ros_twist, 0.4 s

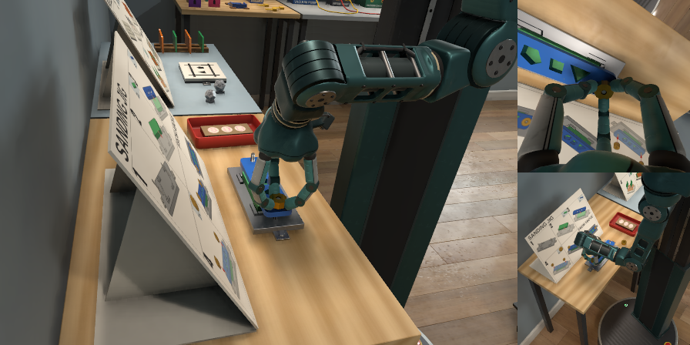R 119 -298 53, 1 -1 -100, 99 16 1, 21, tips 0 -19 150, 17 10 150, -15 9 150. Base. Camera 673 -388 432, -86 8 -51, 5 100 9

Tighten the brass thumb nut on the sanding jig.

twist: {linear: {x: 0.000, y: 0.001, z: 0.002}, angular: {x: -0.01, y: 0.02, z: -0.45}}
gripper: {position: 0.023}
thumb: {thumb_x: 0.000, thumb_y: -0.088, thumb_z: 0.060}
index: {index_x: 0.107, index_y: 0.060, index_z: 0.100}
middle: {middle_x: -0.101, middle_y: 0.056, middle_z: 0.094}
cmd_vel: {linear: {x: 0.000, y: 0.000}, angular: {z: 0.000}}
